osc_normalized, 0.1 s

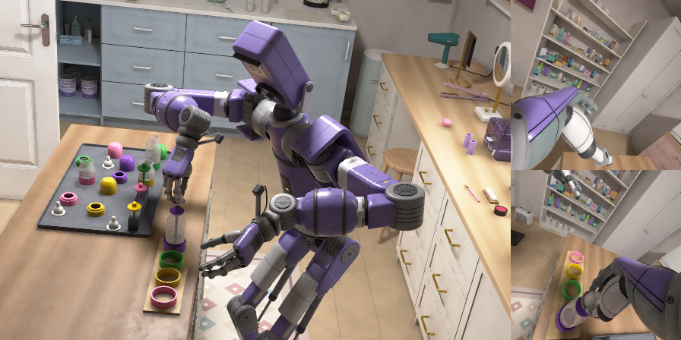R 404 -10 188, 0 0 -100, 80 60 0, 22, tips 14 27 124, 24 64 126, 6 64 125, -10 43 56. L 513 381 259, 82 -39 -42, -43 -90 0, 80, tips 15 1 124, 24 -94 126, 6 -94 125, -10 -40 66. Base. Camera 1128 1507 1155, -48 -75 -46, -86 49 10

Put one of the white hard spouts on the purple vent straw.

[0.000, 0.000, -0.019, 0.000, 0.000, 0.000, 0.85, 0.000, 0.000, 0.000, 0.000, 0.000, 0.000, 0.000, 0.000, 0.000, 0.000, 0.000, 0.000, 0.000, 0.000, 0.000, 0.000, 0.000, 0.000, -0.67, 0.000, 0.000, 0.000, 0.000, 0.000, 0.000, 0.000, 0.000, 0.000, 0.000, 0.000, 0.000, 0.000, 0.000, 0.000]
